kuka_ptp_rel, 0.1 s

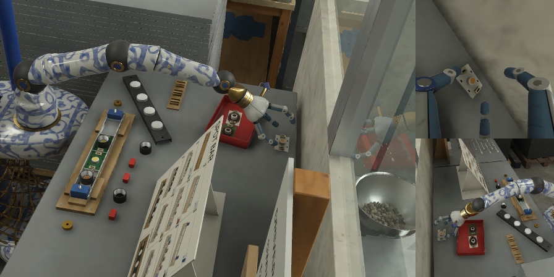R joints 9 59 15 49 -32 20 82, 891 -42 65, 82 -6 -57, 22 -89 41, 88, tips 0 -55 147, 41 24 148, -47 27 147. Torso joints 408. Base. Camera 653 -1353 1110, 0 76 -65, 99 8 10

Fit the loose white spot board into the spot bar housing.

GRIP(84.7)
SET_index({index_x -1.2, index_y -0.8, index_z 0.3})
